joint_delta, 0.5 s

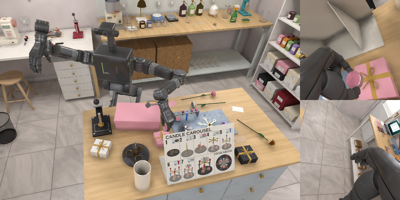R joints 132 38 -71 73 -95 109 -146, 481 -248 454, 0 0 -100, 100 0 0, 96, tips 15 -12 123, 21 106 124, 4 106 125, -13 107 122, -28 104 102. L joints 97 75 -83 96 59 -84 63, 504 507 119, 0 0 -100, -73 -68 0, 21, tips 15 -21 124, 15 -68 126, 6 -45 64, -10 -42 58, -22 -42 52. Torso joints 271. Base. Camera 1431 575 1186, -73 -14 -67, -21 98 2

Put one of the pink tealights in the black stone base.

R504498501496500502498500 L485282485369450433653485t501492499i501508499m500500500r500501500l500500500 T498 B500500500
